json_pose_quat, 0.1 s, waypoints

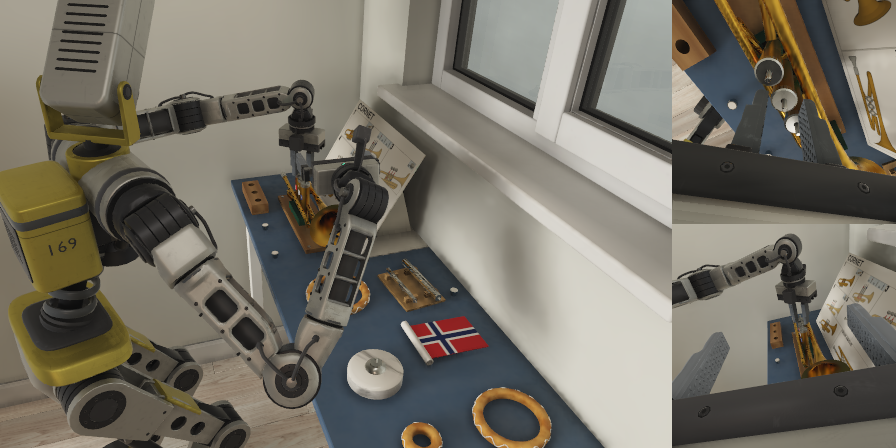R 398 -206 348, 42 91 -7, 91 -42 2, 110. L 564 112 147, 0 0 -100, 49 -87 0, 30. Base. Camera -200 -924 763, 56 65 -52, 77 -64 2
{"right": {"position": [0.398, -0.206, 0.348], "rotation": [0.361, -0.613, -0.401, -0.577], "gripper": 0.110}, "left": {"position": [0.564, 0.112, 0.147], "rotation": [0.000, -0.967, -0.254, -0.002], "gripper": 0.030}, "base": [0.000, 0.000, 0.000]}

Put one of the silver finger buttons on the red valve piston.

{"right": {"position": [0.397, -0.205, 0.348], "rotation": [0.362, -0.612, -0.402, -0.576]}, "left": {"position": [0.557, 0.113, 0.151], "rotation": [0.000, -0.965, -0.262, -0.001]}}
